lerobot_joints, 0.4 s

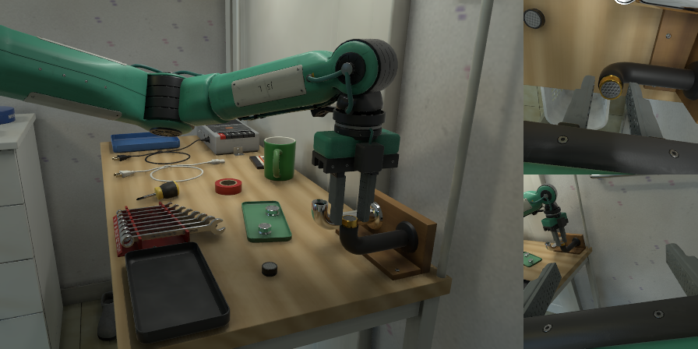R joints 37 22 -15 113 -99 60 -29, 613 -75 321, 40 91 -7, 92 -39 8, 110. L joints 49 59 -35 84 -112 105 144, 604 527 101, 0 -1 -100, 74 67 -1, 33. Torso joints 595. Camera 718 -47 354, -38 87 -32, 91 41 1
{"right_j1.pos": 36.7, "right_j2.pos": 22.2, "right_j3.pos": -14.6, "right_j4.pos": 113.4, "right_j5.pos": -99.0, "right_j6.pos": 60.2, "right_j7.pos": -28.9, "right_grip.pos": 100, "left_j1.pos": 49.2, "left_j2.pos": 58.6, "left_j3.pos": -35.2, "left_j4.pos": 83.6, "left_j5.pos": -112.1, "left_j6.pos": 104.9, "left_j7.pos": 144.3, "left_grip.pos": 30, "t1.pos": 595.0}

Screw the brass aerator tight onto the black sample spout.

{"right_j1.pos": 36.7, "right_j2.pos": 22.2, "right_j3.pos": -14.6, "right_j4.pos": 113.4, "right_j5.pos": -99.0, "right_j6.pos": 60.2, "right_j7.pos": -28.9, "right_grip.pos": 100, "left_j1.pos": 48.1, "left_j2.pos": 57.8, "left_j3.pos": -33.0, "left_j4.pos": 83.5, "left_j5.pos": -113.3, "left_j6.pos": 105.8, "left_j7.pos": 165.7, "left_grip.pos": 0, "t1.pos": 595.0}
